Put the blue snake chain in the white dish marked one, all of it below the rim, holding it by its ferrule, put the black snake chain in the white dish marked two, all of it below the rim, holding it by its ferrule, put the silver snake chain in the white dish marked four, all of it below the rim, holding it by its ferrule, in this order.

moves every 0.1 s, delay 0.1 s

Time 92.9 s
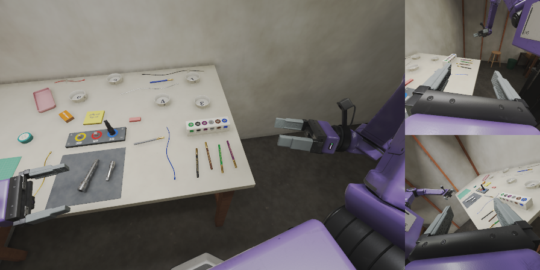C552 R549600333403507522523538590094e576518303 L417610296593508535534515407094e369553211

hold
R500497500 L500497500
R500490500e500491500 L500490500e500491500
R500481500e500481500 L500481500e500482500
R500473500e500473499 L500473500e500473500
R500470500e500471497 L500470499e500472498
R500470500e499471496 L500470500e501472498
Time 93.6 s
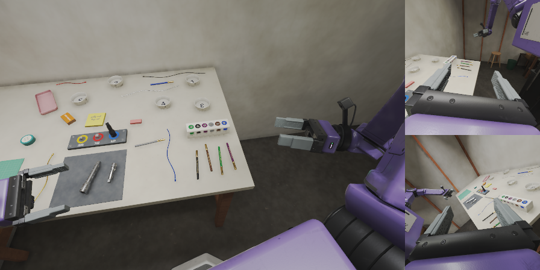C552 R549599333403507522523538590094e576518303 L417609296593508535534515407094e369553211

R500474499e500475500 L500474500e500475499
R500483499e501481505 L500483500e499479503
R500492500
hold
hold
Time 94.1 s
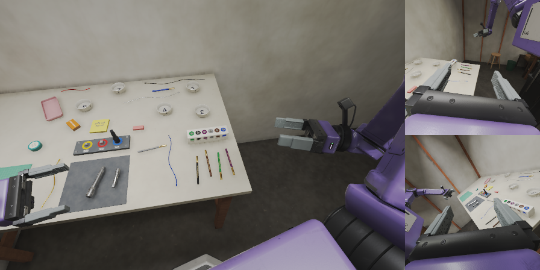C552 R549600333403507522523538590094e577518303 L417610296593508535534515407094e369553211

hold
hold
hold
R496502499503498498500
R492504497506495496494
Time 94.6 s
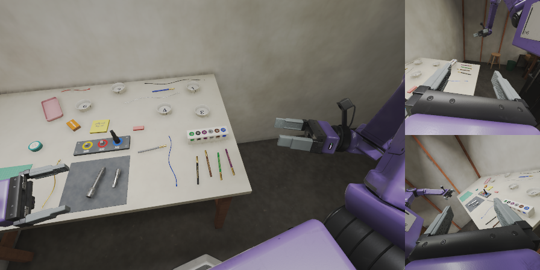C552 R549600333403507522523538590094e577518303 L417610296593508535534515407094e369553211

R484508494510490493500
R478511492514486490494
R470514490519481486500e455500513
R466517488523479484494e443500512
R463519487525477482500e434500507
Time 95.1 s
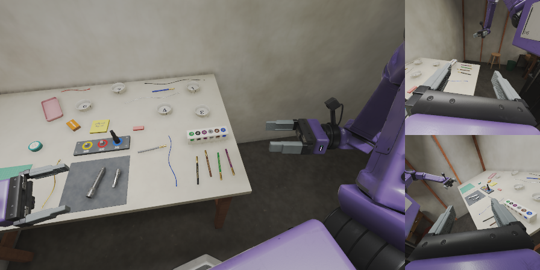C552 R541604330402516509512521597083e567518306 L417610296593509535534515407094e369553211

R463520487525476482494e431501500
R464521488525476482500e428501492
R465521488525476482494e427503484
R465521488526476482500e433501475
R467519490525477483500e450495469
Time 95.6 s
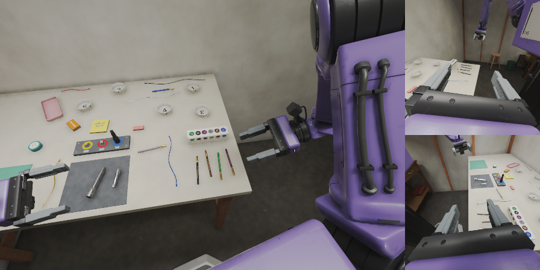C552 R526612325411542486477484596065e538519306 L417610296593508535534515407094e369553211

R477513493517484488500e483488475
Re515483486
R499501499502498498500e536482496
Re544483499
R499502500502498499494e538486497
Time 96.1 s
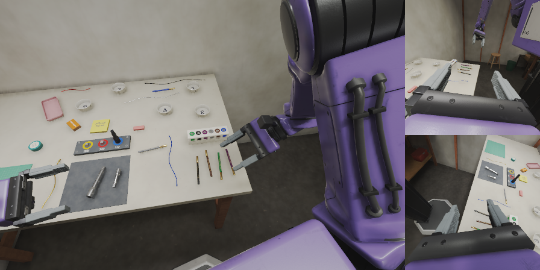C552 R517618322423560479454469583065e532514298 L417610296593508535534515407094e370553211

R487507497510491493500e507491488 L500500500
R476513494518483487494e473495476
R468518492524478483500e457495467
R466520492526476482494e465495465
R466520493526476482500e478493466
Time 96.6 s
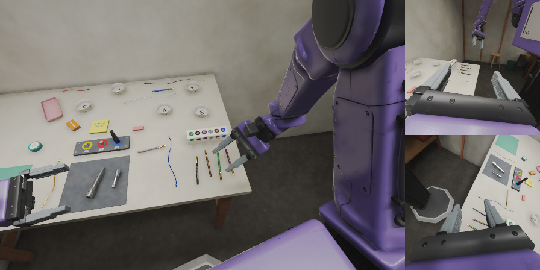C552 R510621321434572479438463569052e532510291 L417610296593509535534515407094e369553211

R468519494526476482494e485493469
R469518495526476482500e487495472
R471516496524478483500e491497479
R479510498516485489500e507496496
R489504499508493495500e525494514
